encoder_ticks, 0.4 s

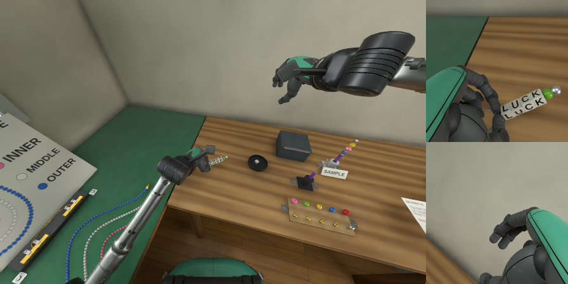R joints 122 71 -103 130 44 -61 72, 540 -196 1085, 45 3 -89, 89 4 46, 42, tips 15 19 124, 24 75 125, 7 75 125, -10 41 66, -22 40 59. L joints 11 13 -29 120 1 -71 60, 474 20 812, 13 -49 -87, -97 -26 0, 0, tips 18 -36 107, 20 -55 108, 7 -45 63, -10 -43 56, -22 -41 51. Torso joints 230. Base. Head 0 38. Camera 147 0 1281, 69 0 -72, 0 -100 0
3437,2851,877,3533,2544,1349,2866,42,15,19,124,24,75,125,7,75,125,-10,41,66,-22,40,59,2169,2199,1714,3415,2063,1243,2735,0,18,-36,107,20,-55,108,7,-45,63,-10,-43,56,-22,-41,51,230,0,0,2048,2049,2480

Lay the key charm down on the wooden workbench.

3438,2850,878,3533,2546,1348,2865,41,15,19,124,24,75,125,7,75,125,-10,41,66,-21,39,59,2302,2189,1584,3316,1964,1062,2736,0,18,-43,104,20,-48,105,7,-45,63,-10,-43,56,-22,-41,51,229,0,0,2048,2049,2480
